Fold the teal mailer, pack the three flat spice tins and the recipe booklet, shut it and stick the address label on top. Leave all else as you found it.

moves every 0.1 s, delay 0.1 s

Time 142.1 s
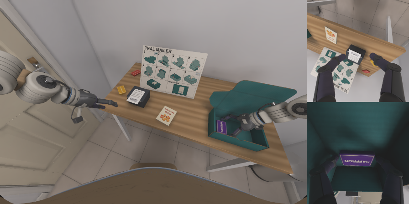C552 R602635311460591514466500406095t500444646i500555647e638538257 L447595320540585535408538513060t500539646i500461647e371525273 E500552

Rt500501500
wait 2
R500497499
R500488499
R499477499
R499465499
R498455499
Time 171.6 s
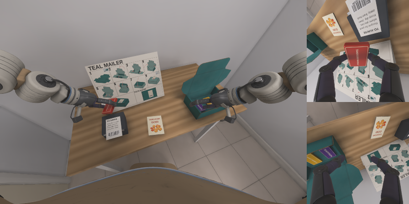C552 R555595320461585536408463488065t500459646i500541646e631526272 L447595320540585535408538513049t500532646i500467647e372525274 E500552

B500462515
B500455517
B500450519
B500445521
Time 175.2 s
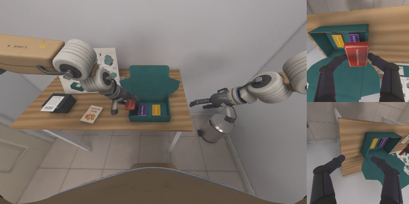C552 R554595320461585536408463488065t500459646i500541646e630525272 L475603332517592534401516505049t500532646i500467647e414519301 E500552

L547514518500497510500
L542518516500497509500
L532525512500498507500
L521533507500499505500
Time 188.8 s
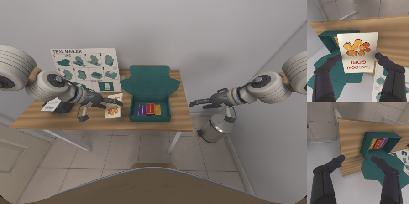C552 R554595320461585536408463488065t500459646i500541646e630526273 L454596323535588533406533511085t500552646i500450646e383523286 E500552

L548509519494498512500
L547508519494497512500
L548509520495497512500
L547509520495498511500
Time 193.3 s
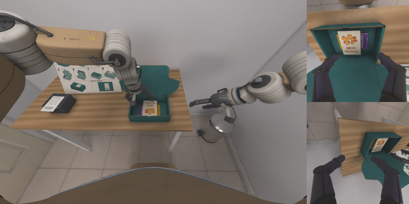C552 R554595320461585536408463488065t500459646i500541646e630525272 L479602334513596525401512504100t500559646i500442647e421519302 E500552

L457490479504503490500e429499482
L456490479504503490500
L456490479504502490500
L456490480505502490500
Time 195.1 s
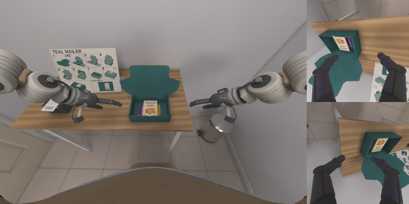C552 R554595320461585536408463488065t500459646i500541646e630525272 L448595320539585535408537513100t500559646i500442647e371526274 E500552

R499497512508489502500t500504500i500494500 L498497512507511498500
R498496519511483503500t500503500 L496495519512518497500i500511500
R497495524514478503500t500505500i500495500 L494494525515522496500i500511500
R497494527516476504500t500505500 L493495528517524496500t500498500i500511500
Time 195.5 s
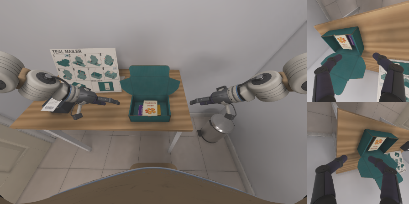C552 R553594326451579537414463466053t500465646i500534646e632529270 L447593326549579537414537535075t500545646i500453647e368530270 E500552

R498494528517476505500t500505500 L493495529517524496500t500496500i500512500
R498495528517476505500t500506499i500490498 L494494529517524496500t500493500i500512500e501504505
R497495529518475504500t500501500i500498500 L494494529518525495500t500490500i500505500e507502510
R497494529518475504500i500501500 L494494529518525495500t500488500i500505500
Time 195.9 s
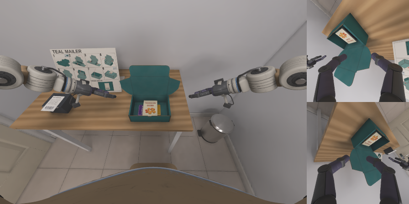C552 R552592339433567534435470430037t500472646i500526646e631533272 L445591339566567533435530570055t500540646i500467647e368532270 E500552

R497494529517475504500i500504501 L494495529518525496500t500497499i500506499
R497494528517475504500 L495494529517525496500t500496500i500503500
R496495527517477504500 L495495528516524496500t500496499i500504499
R497496523514480504500 L496495524514520497500t500493499i500507498
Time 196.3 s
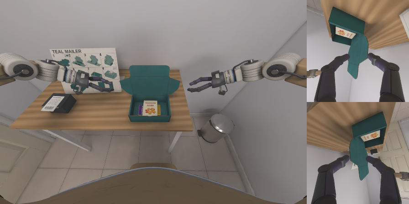C552 R550589351419555521467488406041t500471646i500529647e622535283 L443589351581555520468512594043t500531646i500472647e378533282 E500552

R498495518511485503500 L497495518511515497500t500499500i500499500
R499496509507492502500 L498496509507508498500
hold
R500498497500500500500
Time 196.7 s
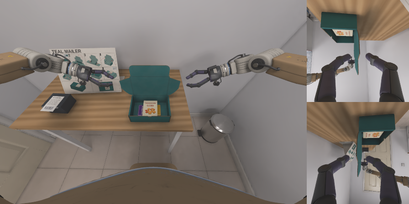C552 R549588357414550513486500401041t500471646i500529647e615535288 L442588358586550512487500599040t500529646i500472646e385534288 E500552

hold
hold
hold
hold
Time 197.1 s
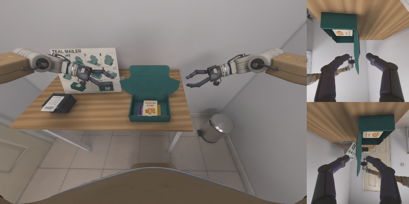C552 R549588357414550512485500401041t500471646i500529647e615535289 L442588358586550512486500599041t500529646i500472646e385534288 E500552

L501498498
hold
L501498498
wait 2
R492508502 L508509502
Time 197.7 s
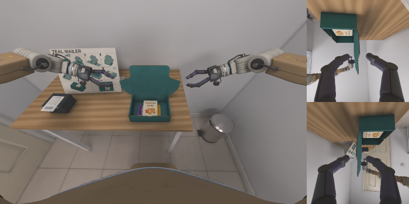C552 R549588357414550513485500401041t500471646i500529647e615535288 L442588358586550512486500599041t500529646i500472646e384534288 E500552

R483518504500501500500 L517518504
R477518504 L523518504500499500500
R475513501 L525512501
R477507499 L523507498
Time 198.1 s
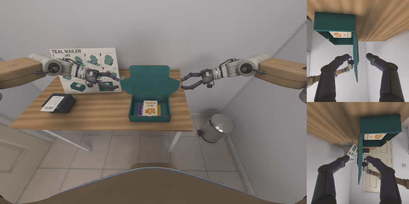C552 R540595359414550513485499401041t500471646i500529647e610540292 L451595360586550512486500599041t500529646i500471646e389539291 E500552

R483504498 L517504497
R491502498 L510502498
hold
hold
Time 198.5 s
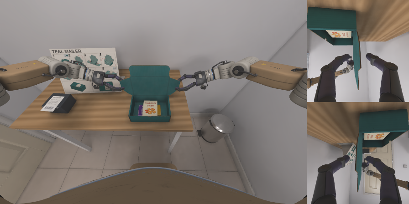C552 R536597359414550513485500401041t500471646i500529647e608541293 L456597360586550513485500599041t500529646i500471646e390540292 E500552

L500498498
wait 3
R501498498
hold
R500498498
hold
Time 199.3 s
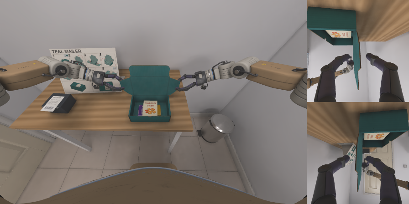C552 R536597359414550513484500401041t500471646i500529647e608541293 L456597360586550513485500599041t500529646i500471646e390540292 E500552

hold
Rt500505500i500495500 Lt500495500i500505500
hold
Rt500505500i500495500 Lt500495500i500505500
Rt500505500i500495500 Lt500495500i500505500
Rt500505500i500495500 Lt500495500i500505500
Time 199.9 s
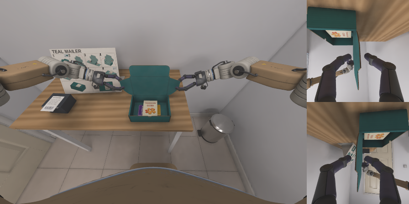C552 R536597359414550513484500401031t500476646i500524647e608541293 L456597360586550513485500599030t500524646i500476646e390540292 E500552

Rt500505500i500495500 Lt500495500i500505500
Rt500505500i500495500 Lt500495500i500505500
Rt500505500i500495500 Lt500496500i500505500
Rt500505500i500495500 Lt500496500i500505500
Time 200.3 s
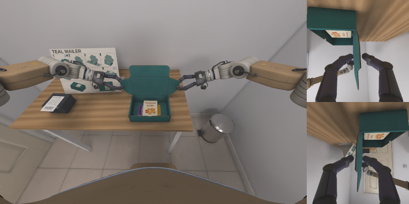C552 R536597359414550513484500401018t500483646i500518647e608541293 L456597360586550513485500599018t500517646i500482646e390540292 E500552

Rt500505500i500495500 Lt500496500i500505500
Rt500505500i500495500 Lt500496500i500505500
Rt500505500i500495500 Lt500495500i500505500
Rt500505500i500495500 Lt500495500i500505500
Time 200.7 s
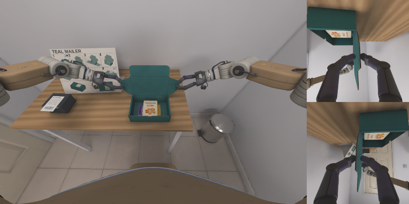C552 R536597359414550513484500401006t500489646i500512647e608541293 L456597360586550513485500599007t500512646i500488647e390540292 E500552

Rt500499500i500495500 Lt500495500i500505500
Rt500498500i500495500 Lt500495500i500505500
Rt500507497i500491496 Lt500494497i500509496
Rt500521490i500474484 Lt500483490i500526484
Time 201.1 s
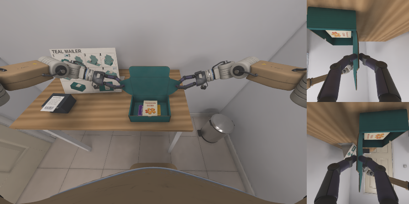C552 R536597359414550513484500401001t500489646i500507647e608541293 L455597360586550513485500599000t500508647i500491647e390540292 E500552

Rt500530481i500462470 Lt500473481i500540469
Rt500531479i500459466 Lt500470479i500542466
hold
Rt500530480i500459467 Lt500471480
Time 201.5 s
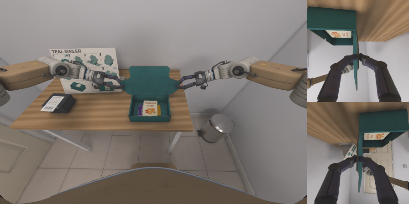C552 R536597359414550513485500401000t500493645i500506646e608541293 L456597360586550513485500599000t500506645i500493646e390540292 E500552

hold
hold
R501498496500508500500 L500498496500493500500
R500499492500515500500e523502484 L500498492500486500500
R500498488501518501500 L501498488500482499500
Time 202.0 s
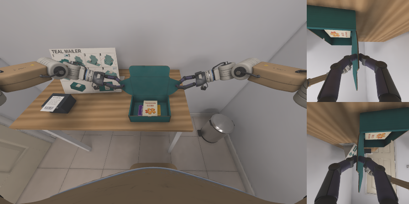C552 R535597358416550522474500403000t500493645i500506646e613542289 L456597358584550521476500597000t500506645i500493646e385541287 E500552

R499499488501518502500 L501498488501481498500
R498499489501519503500 L502499488502480497500
R497499488502520504500 L504499487502480496500
R495499487503519504500 L506499487503481496500
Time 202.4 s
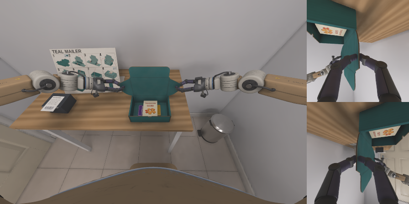C552 R535597355424546545450500414000t500493645i500506645e622545281 L457597355577547544450500587000t500506645i500494645e375545277 E500552

R493499486503519504500 L507499486503481495500
R491499486503518504500 L509499486503482495500
R488499487504517505500 L511499487504483496500e501513496
R487500487505516505500 L514500487505484496500e504516499
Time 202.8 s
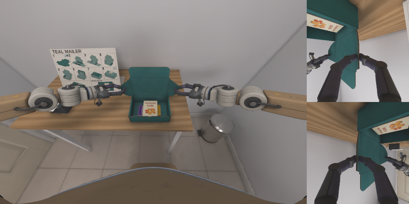C552 R532597350436540566428500430000t500493645i500506645e624552277 L459597351564540565429499570000t500506645i500494645e372550272 E500552

R486501487506514505500 L515500487505486495500
R484502486506512505500 L516502486506488495500
R484503486506510505500 L516503486507491495500
R484505487507507505500 L516505486507493494500
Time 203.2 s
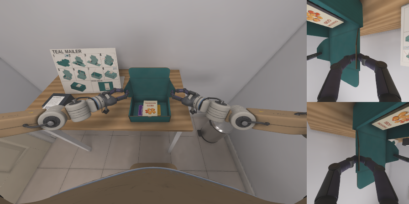C552 R527598346447531579417500445000t500494644i500506646e619564276 L464598346553531579417500556000t500505644i500493646e375560271 E500552

R485506488509505505500 L516506487508495494500
R486508487509503505500 L515508487508498495500t500473482i500543465
R487510487508501504500t500528482i500457465e481526494 L513510487508500496500
R489512487508499504500e485521494 L511512487508500497500
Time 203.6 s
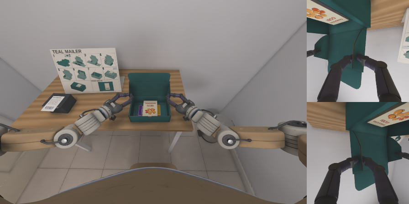C552 R523601341451519585414499450000t500495644i500508647e612577273 L468601342550520584414501551000t500504643i500492647e381572269 E500552

R492514486508499503500e487520491 L510514486508501497500t500475484
R493516486507499503500 L508516486507502497500
R494515488507498503500 L507516488507502497500
R496515490507497503500t500526483 L505515490507503496500
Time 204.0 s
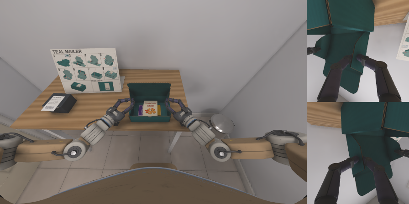C552 R522607337451508587413500451000t500495643i500508648e607585269 L469607337550508586414500550000t500504643i500491647e385581265 E500552

R498514492506496503500 L503514492506504497500
R500512493505496503500t500526484i500455462 L501513493505504498500i500545462
R501511494504497502500 L500511494504503498500t500476485i500546461
R500506496503498501500 L500506496
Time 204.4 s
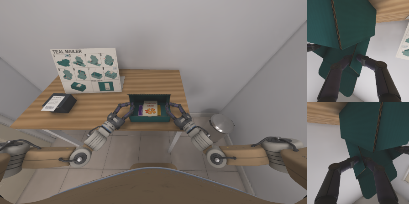C552 R523612335448499586414499448000t500496643i500508647e606588266 L468612335552499585415500552000t500503643i500492647e387585262 E500552

R499502497
L502500498
Rt500524486i500455461
Lt500482490i500538473
Lt500494497i500515493
Lt500501500i500499500
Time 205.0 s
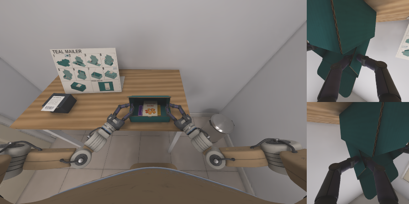C552 R523613334448498585415500448000t500496643i500508647e606588265 L468612334553498585415500553000t500504643i500491647e387585262 E500552

Lt500503500i500497500
Lt500504500i500496499
Lt500520502i500483499
Lt500531502i500478499
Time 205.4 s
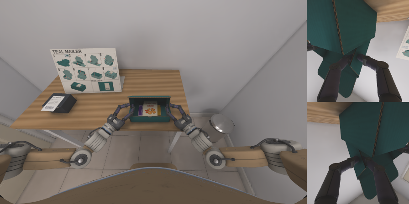C552 R523613334448498585415500448000t500496643i500508647e606588265 L468613334553499585415500553005t500509643i500487647e387585262 E500552

Lt500530501i500483500
Lt500510500
Lt500497501i500498500
hold
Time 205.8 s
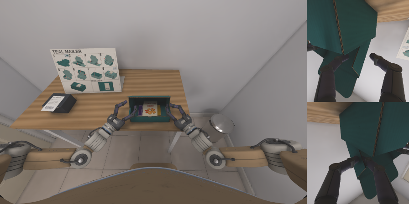C552 R523612334448498585415500448000t500496643i500508647e605588265 L468613334554499584416500554052t500537645i500468647e387585262 E500552

hold
Lt500499500
hold
Rt500523487i500455460
hold
L500499498
L499500494
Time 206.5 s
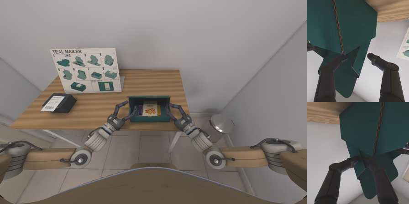C552 R523612334448498585415500448000t500496644i500508647e606588265 L468613334554499584416500554047t500532646i500468647e387585262 E500552

L498501489
L497503483e498502495
L494503478e497501492
Ri500455459 L486502479
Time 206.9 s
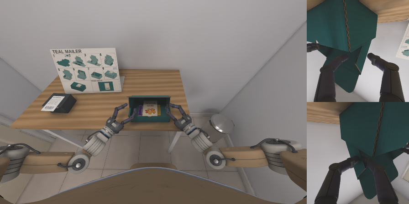C552 R523612334448498585415500448000t500496644i500508647e606588265 L467614328554499584416500554047t500532646i500468647e386585259 E500552

L478499481
L471495485498500498500
L468489489494500495500
L476481494485501490500
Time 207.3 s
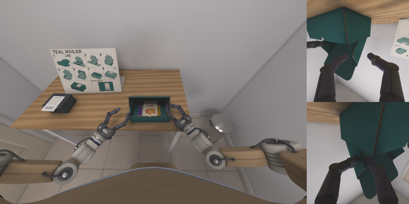C552 R523613334448498585415500448000t500496644i500508647e605588265 L456613322553501585416505553047t500532646i500468647e377579253 E500552

L488473499477502485500
L496470502473502482500
Rt500522488i500454458 L498471502472502481500
L498471503471502481500
